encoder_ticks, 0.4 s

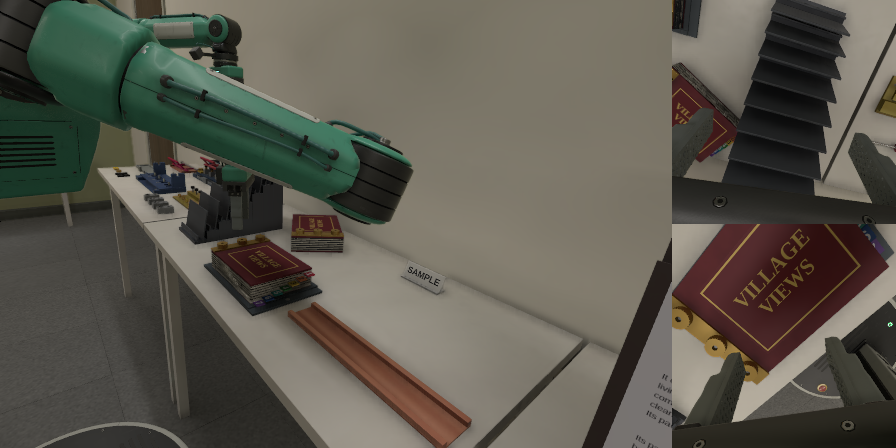R joints 64 37 -78 130 -109 100 131, 398 -109 152, 1 0 -100, -66 -75 0, 65. L joints 112 44 -98 108 107 -92 62, 543 198 363, 0 0 -100, 0 100 0, 110. Torso joints 687. Base. Camera 7 -773 395, 69 66 -31, 70 -71 6
2778,2468,1158,3528,806,3182,3535,65,3319,2554,927,3271,3262,1002,2756,110,687,0,0,2048

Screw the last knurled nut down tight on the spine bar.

2814,2570,1196,3566,881,3179,3348,70,3319,2553,927,3270,3261,1002,2755,110,687,0,0,2048
